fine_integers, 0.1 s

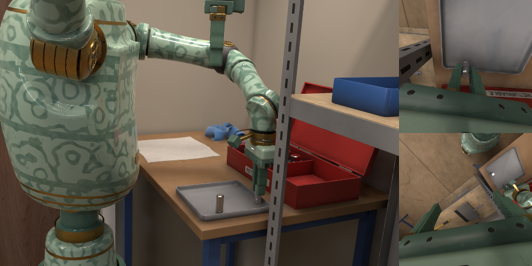R 327 -250 389, 0 0 -100, 0 100 0, 110. L 459 -6 46, 0 1 -100, -29 96 0, 17. Base. Camera 311 -1039 449, -1 97 -25, 100 2 5
32691,-25032,38918,1,-31406,-10,11000,45906,-600,4558,-4523,31039,84,1700,0,0,0

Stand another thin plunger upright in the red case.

32695,-25007,38926,1,-31411,-7,11000,45950,-612,6011,-4530,31041,89,0,4,-8,-1
